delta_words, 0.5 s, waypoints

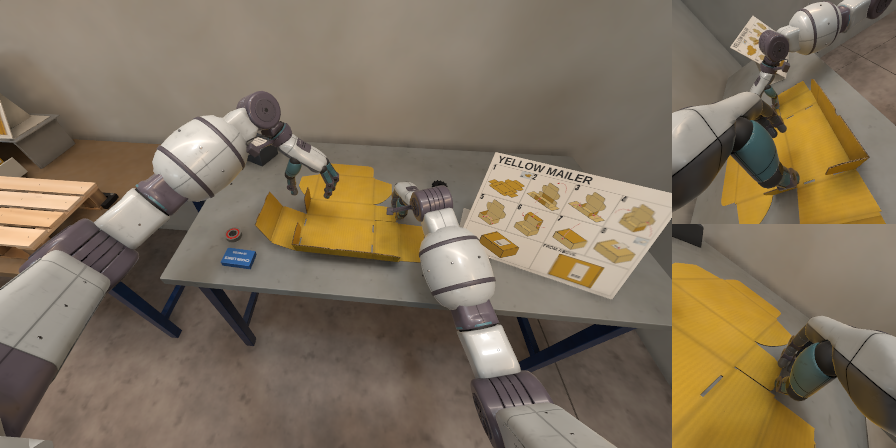R 215 672 640, -2 98 20, -2 -21 98, 18, tips 22 40 153, 30 77 154, 6 78 154. L -73 525 582, -3 100 0, -100 -3 2, 75, tips 21 -10 153, 30 -105 155, 6 -106 154. Base. Head 3 49. Camera 1496, 0 76 65, 100 0 0

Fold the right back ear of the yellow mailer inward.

R right 6 up 6 tipaway 1 ccw 4 tipleft 1 open 7t503495501i500500500m500500500 L right 8 down 14 near 2 tipaway 0 open 1t500500500i500501500m500500500 B500500500
